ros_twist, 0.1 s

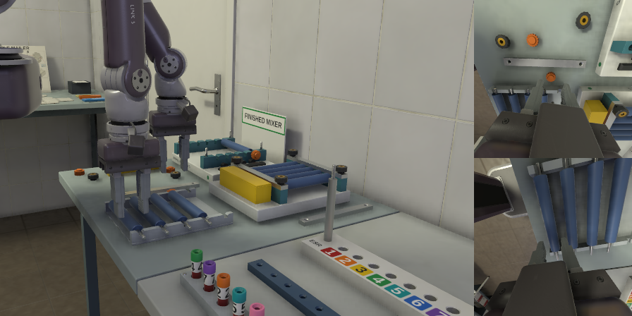R 268 -164 54, 0 -1 -100, 100 0 0, 33. L 419 -2 70, 1 0 -100, 99 -17 1, 38. Base. Camera 43 -875 339, 51 82 -25, 85 -52 3

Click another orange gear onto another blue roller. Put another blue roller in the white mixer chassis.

right_twist: {linear: {x: 0.000, y: 0.000, z: 0.000}, angular: {x: 0.00, y: 0.00, z: 0.00}}
right_gripper: {position: 0.033}
left_twist: {linear: {x: -0.008, y: -0.004, z: -0.083}, angular: {x: 0.00, y: 0.00, z: 0.00}}
left_gripper: {position: 0.038}
cmd_vel: {linear: {x: 0.000, y: 0.000}, angular: {z: 0.00}}
